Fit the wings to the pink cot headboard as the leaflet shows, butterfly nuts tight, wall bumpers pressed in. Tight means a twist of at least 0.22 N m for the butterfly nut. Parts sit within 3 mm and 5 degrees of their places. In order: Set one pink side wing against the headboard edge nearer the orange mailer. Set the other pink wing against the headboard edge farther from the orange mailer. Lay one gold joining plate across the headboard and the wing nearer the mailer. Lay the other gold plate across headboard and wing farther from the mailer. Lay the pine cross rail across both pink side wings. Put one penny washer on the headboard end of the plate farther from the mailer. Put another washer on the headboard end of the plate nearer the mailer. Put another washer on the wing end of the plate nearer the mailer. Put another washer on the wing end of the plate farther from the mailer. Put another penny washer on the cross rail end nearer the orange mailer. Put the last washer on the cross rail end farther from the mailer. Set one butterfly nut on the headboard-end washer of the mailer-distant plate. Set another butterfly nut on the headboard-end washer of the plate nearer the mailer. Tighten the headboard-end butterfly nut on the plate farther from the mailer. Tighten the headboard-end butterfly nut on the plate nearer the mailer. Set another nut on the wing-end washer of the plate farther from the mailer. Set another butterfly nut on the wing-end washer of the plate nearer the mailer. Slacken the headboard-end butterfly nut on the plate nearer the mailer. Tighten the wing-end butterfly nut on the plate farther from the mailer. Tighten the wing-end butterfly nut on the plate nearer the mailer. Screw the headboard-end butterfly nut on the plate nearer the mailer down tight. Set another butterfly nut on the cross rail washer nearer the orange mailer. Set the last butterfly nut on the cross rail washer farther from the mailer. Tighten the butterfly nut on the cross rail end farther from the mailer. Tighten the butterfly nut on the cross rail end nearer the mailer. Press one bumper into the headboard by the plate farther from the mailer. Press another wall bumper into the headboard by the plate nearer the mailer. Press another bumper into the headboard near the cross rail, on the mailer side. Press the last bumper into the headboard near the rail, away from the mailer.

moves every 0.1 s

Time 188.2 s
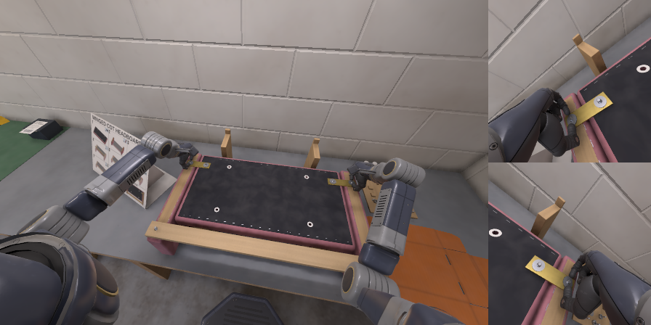C549 R607644353500600500518500598008t517529607i518562609m507544567r490542559l479540554e572625265 L443645381500600500483500401010t518472607i518437608m507456568r490459561l478460555e398597287

Rt500495501i500504500 Lt499505500i499493500m500500503r500500502l500500502
Rt500494500i499508499m500500503r500500502l500500502 Li499493499m500500505l501501504
Rt500497499m500499505l500499503 Lm500500505
Rm500500506l500498503 Lt500501499m500500504r500500502
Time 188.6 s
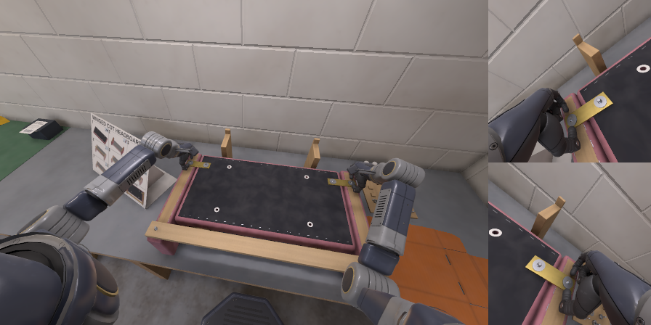C549 R607645353500600500518500598018t517523607i517569608m507544569r490542561l478540556e572625265 L443645381500600500483500401019t517477607i517430608m507456572r490459563l479461558e398597287

R500498499i500501500r500500502l501499503 L500498498r500500502l500500502
R501490498m500500503r500500502 L500491498r500500502
R502482497500499500500r500500502 L501483498r500500502
R505478492500494500500r500500502l500500501 L504474492e494489502
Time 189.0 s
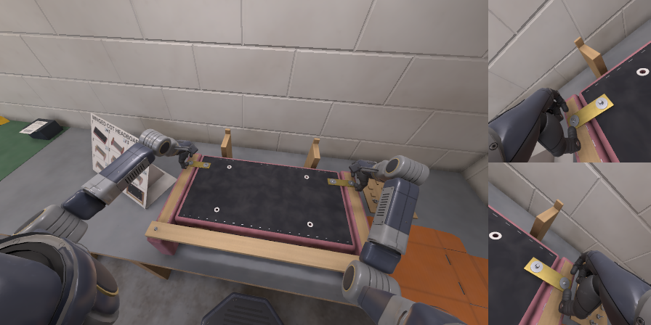C549 R607641353501600500517500599018t517524606i517570608m507543574r490542563l479539559e573624266 L443641381500600501483501401019t517477606i517430607m507456574r490459565l478461560e398596288

R509476486500488500500 L506467485r500501501e491486500
R512477483500484500500 L508463480e491487499
R513479482500483500500r500499501 L510461477e492487500
R513480482500483501500 L510461477e493486501
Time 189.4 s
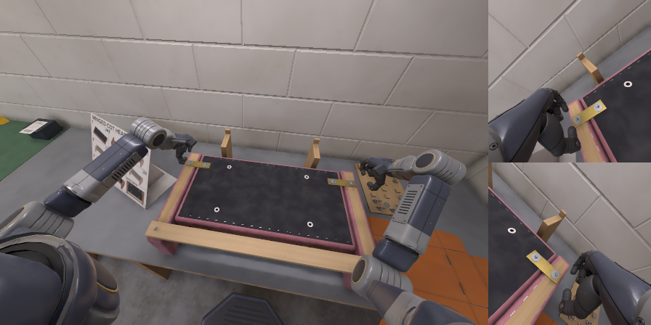C549 R611632348501600501498499600018t517524606i517570608m507543574r490542565l479539559e579621268 L446628375500600501483501401019t517477606i517430607m507456574r490460566l478461560e394590287

R512480483500484501500r500499501 L510462478499500500500e494485503
R512480483500484500500 L509462478499499500500e495484505
R512480483499483500500 L509465479e496484505
R512479483499483500500 L506479486
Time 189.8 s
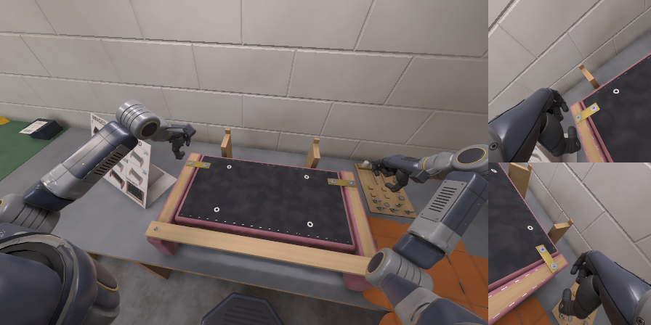C549 R617622339501600500470500595018t517524606i517570608m507543574r490540566l479539559e587616270 L451609364500600501484500401019t517477606i517430607m507456574r490460566l478461560e391584288

R511479482500484500500 L502493495
R511480482500484501500
R512480483500484501500
R512480484500484500500e528481495
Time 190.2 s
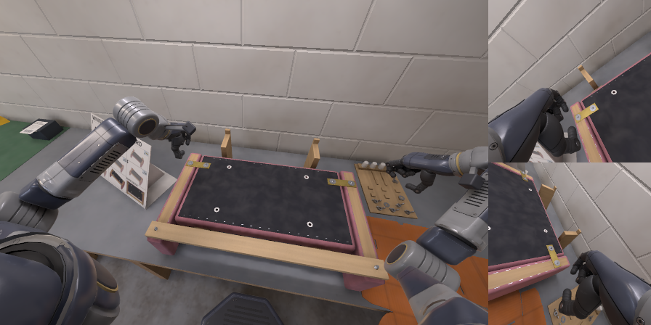C549 R622613332500600501447499585018t517524606i517570608m507543574r490540566l479539559e596609272 L451608363500600500484500401019t517477606i517430607m507456574r490460566l478461560e391583288

R511481484500485500500e535481483
R507489488499491500500e524487485
R502496495e508495495
hold
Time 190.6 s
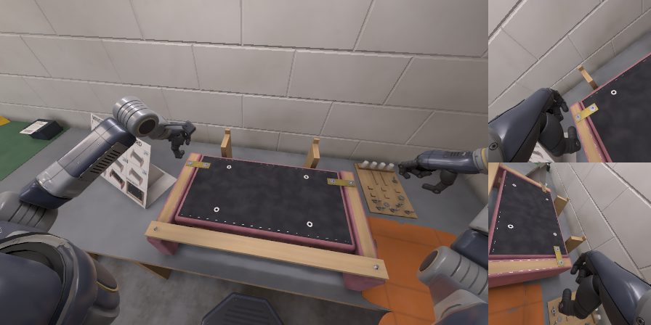C548 R625608328500600500435500576018t517524606i517570608m507543574r490540566l479539559e605603267 L451608363500600500484500401019t517477606i517430607m507456574r490460566l478461560e390583288

hold
hold
hold
hold
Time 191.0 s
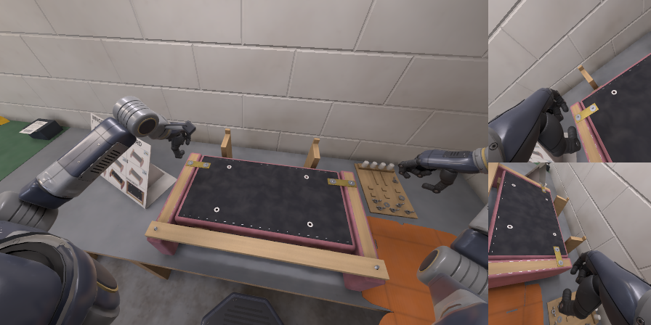C549 R625608328500600500435500576018t517524606i517570608m507543574r490540566l479539559e605603267 L451608363500600500484500401019t517477606i517430607m507456574r490460566l478461560e391583288

R499500499 L499499498
hold
hold
hold
B501497501
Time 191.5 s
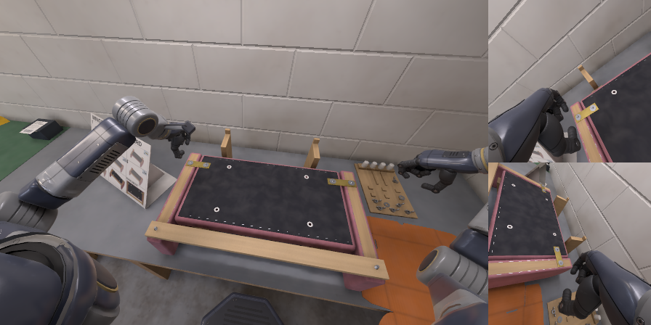C549 R625608328500600500435500576018t517524606i517570608m507543574r490540566l479539559e605603267 L451608363500600500484500401019t517477606i517430607m507456574r490460566l478461560e391583288

B502488505
B504476510
B507465515
B509455518
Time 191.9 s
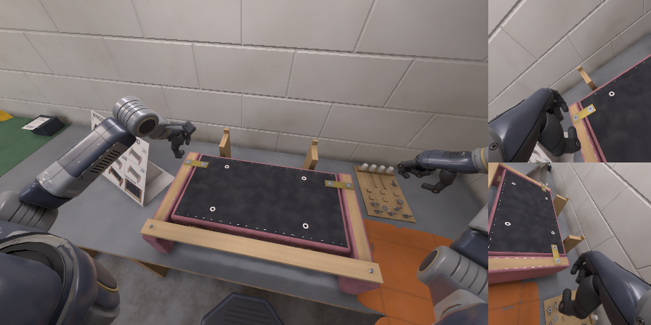C548 R626607328501600500435500576018t517524606i517570608m507543574r490540566l479539559e608603267 L452608363501600500484500401019t517477606i517430607m507456574r490460566l478461560e393583288

B511448521
B512444523
B512444524
B511446523
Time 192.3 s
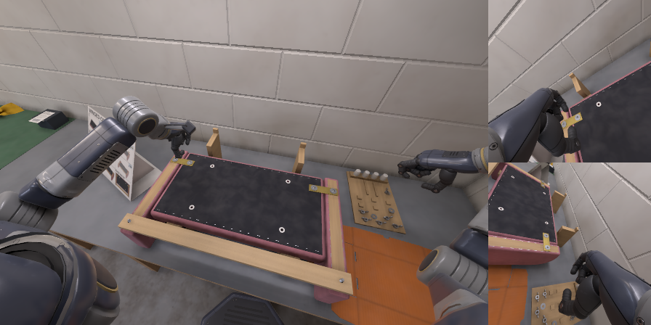C548 R625608328500600500435500576018t517524606i517570608m507543574r490540566l479539559e607603268 L451608363500600500484500401019t517477606i517430607m507456574r490460566l478461560e393583287

B510451521
B508458517
B506468513
B504480509
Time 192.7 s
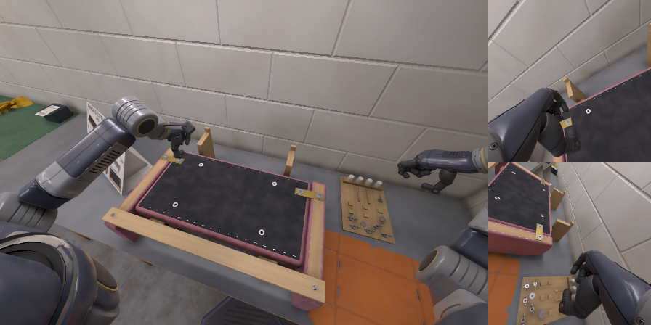C548 R624608328500600500435500576018t517524606i517570608m507543574r490540566l479539559e604604267 L450607363500600500484500401019t517477606i517430607m507456574r490460566l478461560e389583288

B502492504
hold
hold
hold
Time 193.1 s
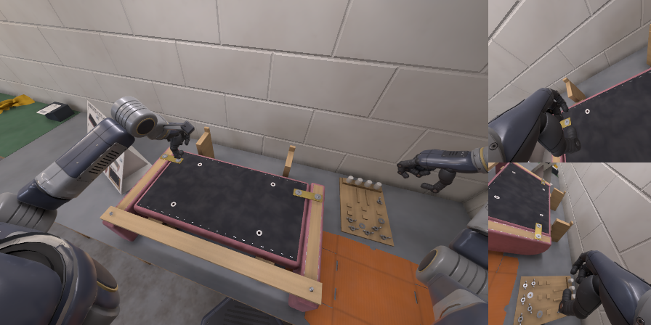C549 R625608328500600500435500576018t517524606i517570608m507543574r490540566l479539559e605604267 L451608363500600500484500401019t517477606i517430607m507456574r490460566l478461560e391583287

hold
hold
hold
hold
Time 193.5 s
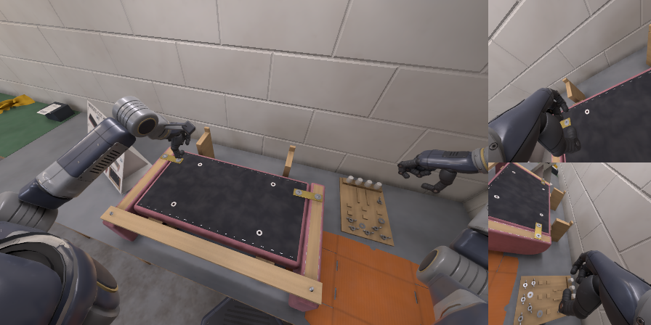C548 R625608328500600500435500576018t517524606i517570608m507543574r490540566l479539559e605603267 L451608363500600500484500401019t517477606i517430607m507456574r490460566l478461560e390583288

hold
R498520498e500509487
R498542498e499517475
R498551498e493520477
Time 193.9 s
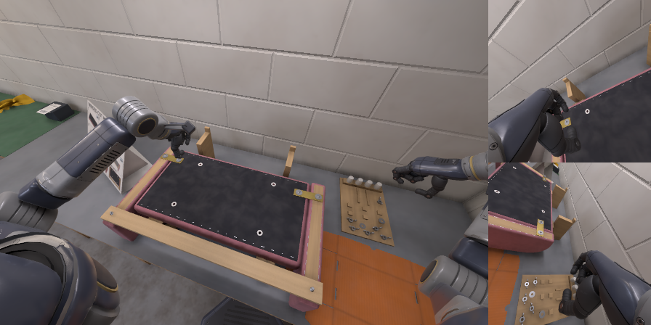C549 R625617328500600500435501576018t517524606i517570608m507543574r490540566l479539559e605607261 L451608363500600500484500401019t517477606i517430607m507456574r490460566l478461560e391583288

R498550498
R498549498
R498549498
R498549498
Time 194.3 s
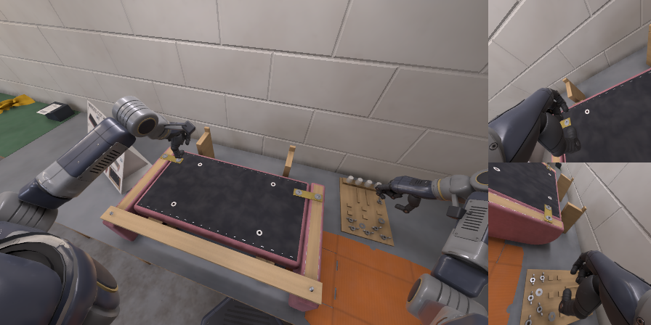C548 R624637328500600500435500576018t517524606i517570608m507543574r490540566l479539559e599615255 L451608363500600500484500401019t517477606i517430607m507456574r490460566l478461560e390583288

R497548498
R498549498
R498549498
R498548498
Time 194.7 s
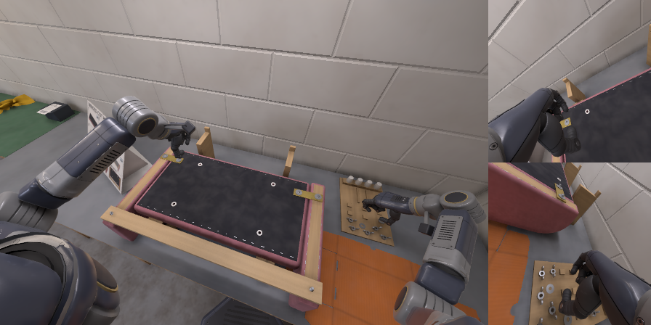C548 R623662327500600500435500576018t517524606i517570608m507543574r490540566l479539559e593620253 L451608363500600500484500401019t517477606i517430607m507456574r490460566l478461560e390583288

R498545498
R498527498
hold
R500499499
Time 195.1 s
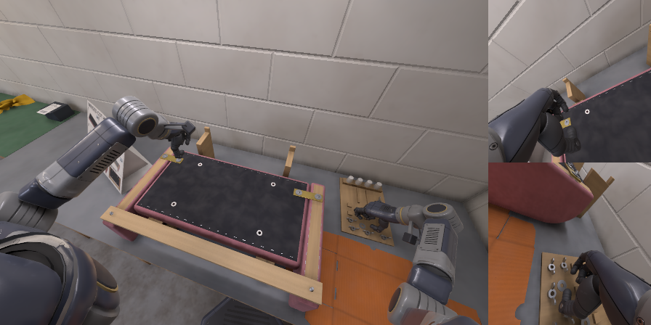C549 R622675327500600500435500576018t517524606i517570608m507543574r490540566l479539559e592621253 L451608363500600500484500401019t517477606i517430607m507456574r490460566l478461560e390583288

hold
R500500499
R501508499
R502515499
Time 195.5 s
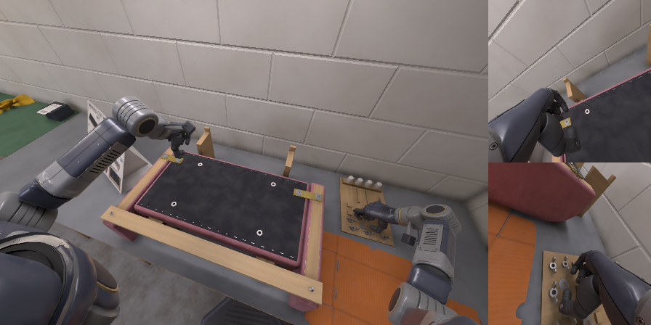C548 R623678327500600500435500576018t517524606i517570608m507543574r490540566l479539559e592621253 L451608363500600500484500401019t517477606i517430607m507456574r490460566l478461560e391583288

R501514499
R500510500
R500507500
R500504499
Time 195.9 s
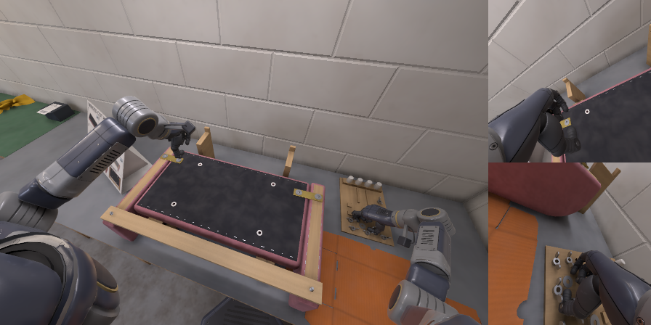C548 R623682327500600500435500576018t517524606i517570608m507543574r490540566l479539559e592621254 L451608363500600500484500401019t517477606i517430607m507456574r490460566l478461560e391583288

hold
hold
R499500499t500504500i500496500
Rt500505500i500495500
hold
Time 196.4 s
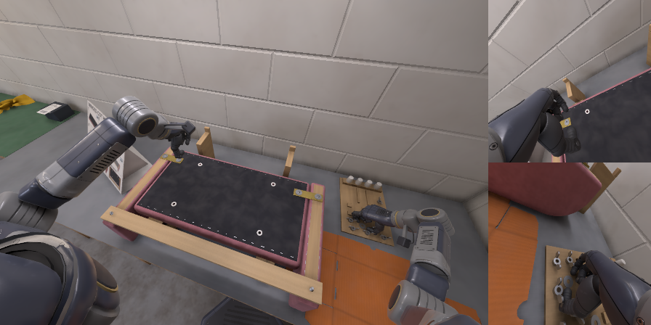C548 R623682327500600500435500576014t517526606i517567608m507543574r490540566l479539559e592621254 L451608363500600500484500401019t517477606i517430607m507456574r490460566l478461560e391583288

Rt501503500i501495500
Ri501495500
Rt500501500
Rt500499500i499500500
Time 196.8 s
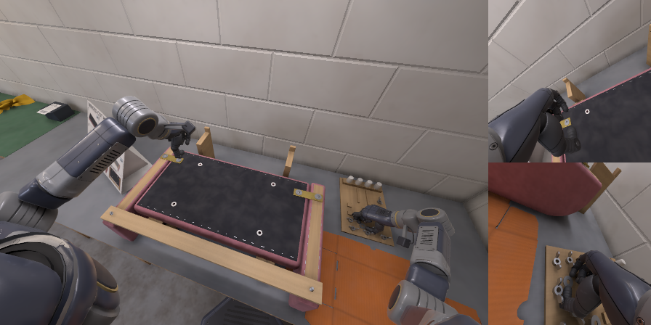C548 R623682327500600500435500576009t518529607i518563608m507543574r490540566l479539559e592621254 L451608363500600500484500401019t517477606i517430607m507456574r490460566l478461560e391583288

Rt500501499i500498499m500500499r500500499l500501499
Rt500502498i500497498m500500497r500500497l501500497
Rt500504499i501495499
Rm500500497r500500497l501501497
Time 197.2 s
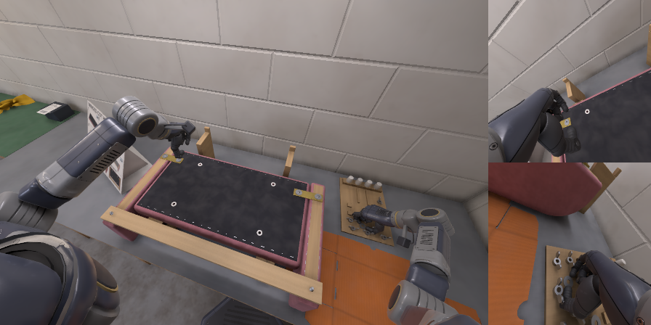C548 R623682327500600500435500576009t517529606i518563608m507543572r490540563l479539557e592621254 L451608363500600500484500401019t517477606i517430607m507456574r490460566l478461560e391583288

Rm500500497r500500497l501501497
Rm500500497
R500500499m500500497r500500497l500500498 L500500502
R500497499 L498500519
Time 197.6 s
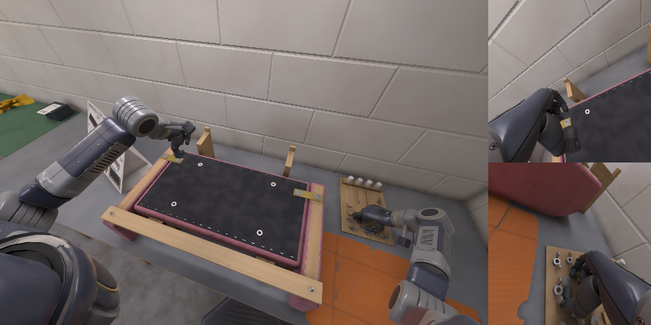C548 R623682327500600500435500576009t517529607i518562608m507543568r490540560l479540554e592621254 L451608364500600500484500401019t517477606i517430607m507456574r490460566l478461560e391583288

R500493499m500500497r500501498l500501498 L497499537
R499489500 L496499545e514490525
R497484501500502500500 L496500546e516488526
R489471503500508500500i501495497m500501499r500501499 L495499545e518489525
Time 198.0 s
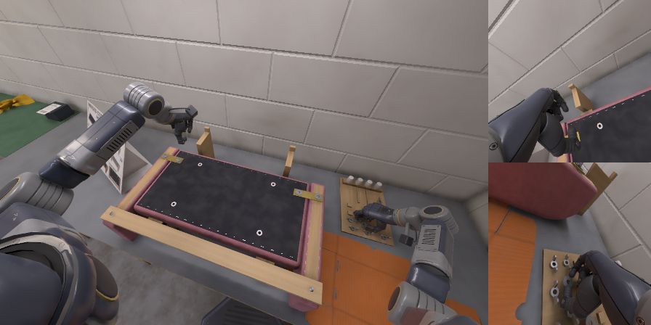C549 R623678327500600500436500577008t517529607i518562609m507543565r490541558l479541552e591621253 L449608382500600499484499401019t517477606i517430607m507456574r490460566l478461560e397579298

R482460506500513500500 L495498541e519491523
R478455507500515500500t501504498i501494498 L497499524e513495515
R478455508500516500500 L498499507
R478455508500516500500
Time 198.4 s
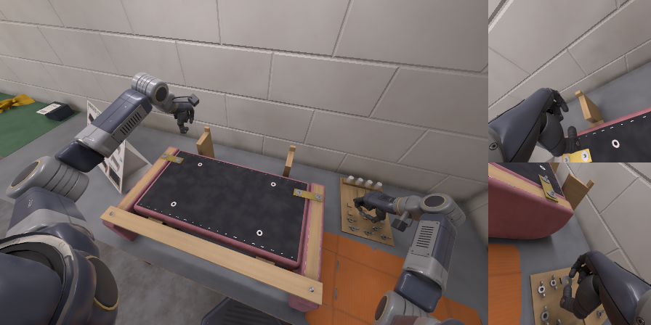C549 R614659330501600500454500589008t518530607i518562609m507544565r490542558l479541552e584626249 L448608394500600499484499401019t517477606i517430607m507456574r490460566l478461560e402576304

R479455508500516501500e496501501
R479455508500516501500e499498503
R479455509500516500500e500497508
R478456509500516500500e503496512
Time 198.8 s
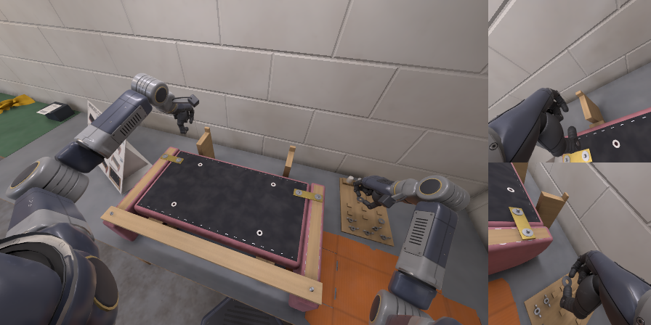C548 R604639335501600500478500597008t518530607i518562609m507544565r490542558l479541552e583626251 L448608394500600500484500401019t517477606i517430607m507456574r490460566l478461560e402577304

R478456508500516501500
R479455508500516501500 L500499499
R479455508500516500500
R479455508500516500500
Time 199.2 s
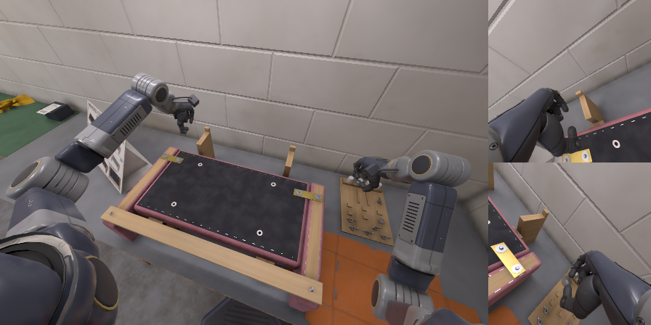C549 R595619339501600500502500600008t518530607i518562609m507544565r490542558l479541552e585622260 L448608394500600500484500401019t517477606i517430607m507456574r490460566l478461560e402576304

R481459507500515501500
R488475504500509501500
R496492501500503500500
R500499499
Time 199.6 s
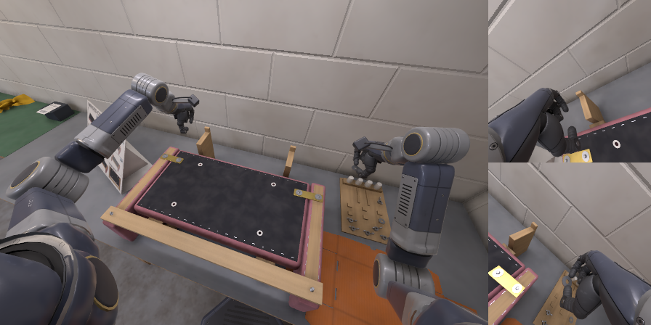C549 R589608341500600500517500599008t518530607i518562609m507544565r490542558l479541552e588617268 L448608394500600500484500401019t517477606i517430607m507456574r490460566l478461560e402576304

hold
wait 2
R501500499
hold
R501500498
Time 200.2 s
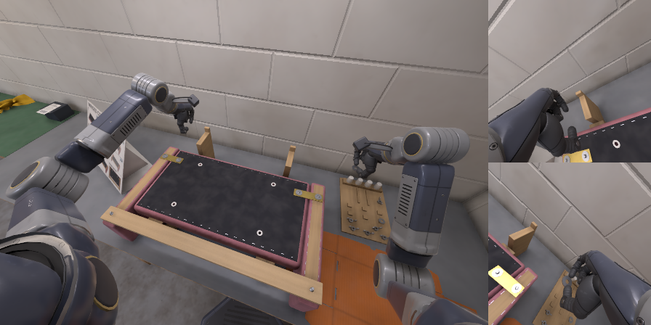C549 R590608341500600500517500599008t518530607i518562609m507544565r490542558l479541552e587617268 L448608394500600500484500401019t517477606i517430607m507456574r490460566l478461560e402576304

R501500498
hold
hold
B500500498
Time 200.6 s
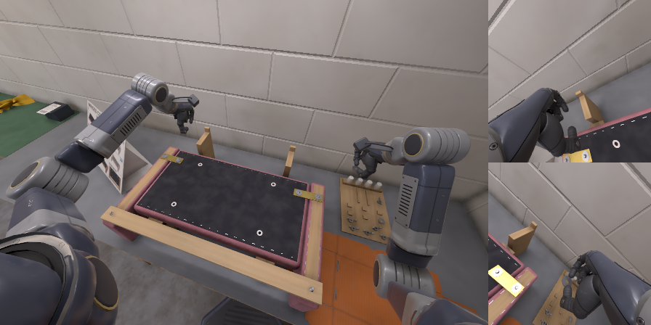C549 R590608341500600500517500599008t518530607i518562609m507544565r490542558l479541552e587617268 L448608394500600500484500401019t517477606i517430607m507456574r490460566l478461560e402576304

B500500492
B500500484
B499500476
B499500469
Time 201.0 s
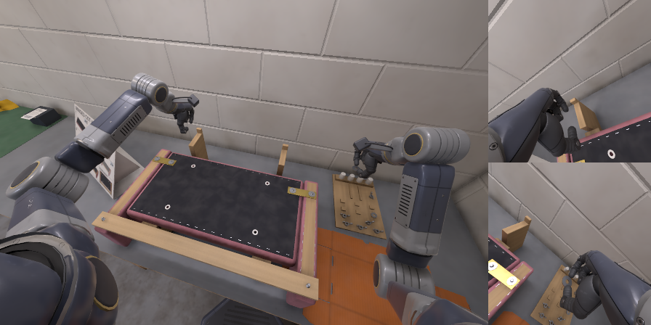C549 R590608341500600500517500599008t518530607i518562609m507544565r490542558l479541552e587617269 L448608394500600500484500401019t517477606i517430607m507456574r490460566l478461560e401576303

B499500462
B500500454
B499500447
B499501442
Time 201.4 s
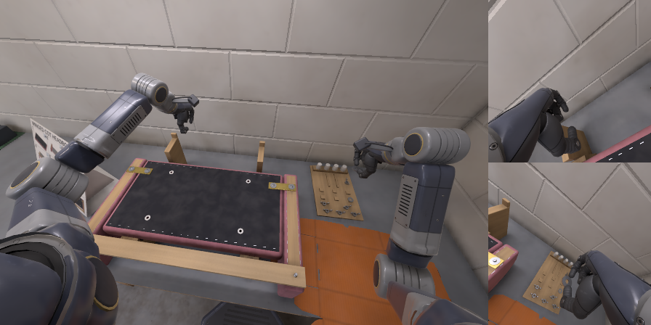C549 R590608341500600500517500599008t518530607i518562609m507544565r490542558l479541552e587617270 L448608394500600500484500401019t517477606i517430607m507456574r490460566l478461560e400576302

B499501437
B499500432
B498500428
B498500425
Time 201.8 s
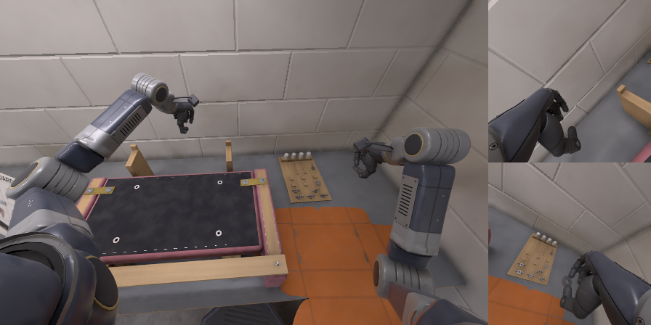C549 R590608341500600500517500599008t518530607i518562609m507544565r490542558l479541552e586617270 L448608394500600500484500401019t517477606i517430607m507456574r490460566l478461560e399576301

B499501422
B499501421
B499500420
Ri501494496 B499500420
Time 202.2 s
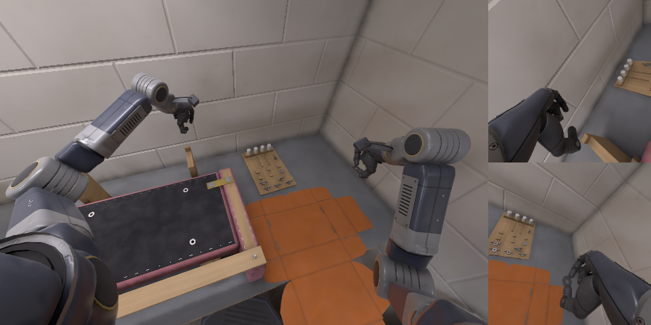C549 R590608341500600500517500599008t518530607i518562609m507544565r490542558l479541552e586617270 L448608394500600500484500401019t517477606i517430607m507456574r490460566l478461560e400576301

B498501421
B498501423
B499500425
B499500428
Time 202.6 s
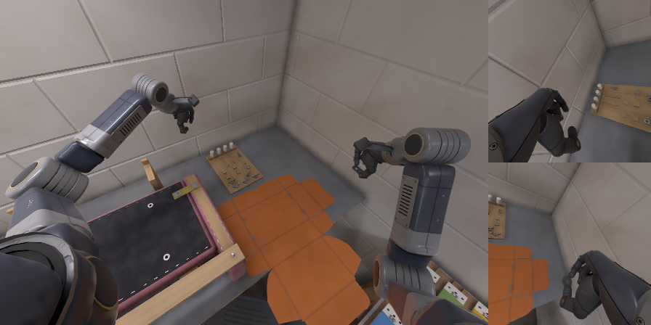C548 R590608341500600500517500599008t518530607i518562608m507544565r490542558l479541552e586617270 L448608394500600500484500401019t517477606i517430607m507456574r490460566l478461560e399576302

B499500433
B499500438
B499500443
B499500448
